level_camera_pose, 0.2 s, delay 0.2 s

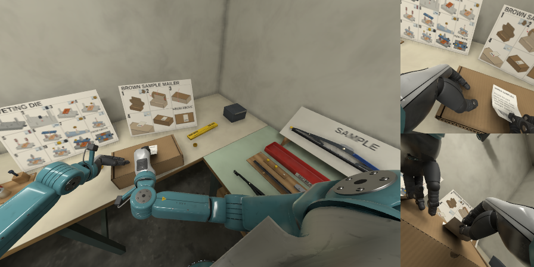R -227 442 357, -18 64 74, -16 -76 62, 0, tips 15 39 124, 23 48 125, 4 49 125. L -327 466 346, 59 64 50, 79 -32 -53, 17, tips 15 -24 124, 15 -70 125, 7 -43 74. Base. Head -31 42. Camera 570, 0 67 74, 100 0 0
R443611339482564574484424562000t500500500i500500500m500500500 L418617336559564550579468447017t500500500i500500500m500500500 B500500500 E500500

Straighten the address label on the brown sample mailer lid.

R443609340482565574484424563000t503524489i496484492m501491495 L418619336559564549579467448023t500501500i497490501
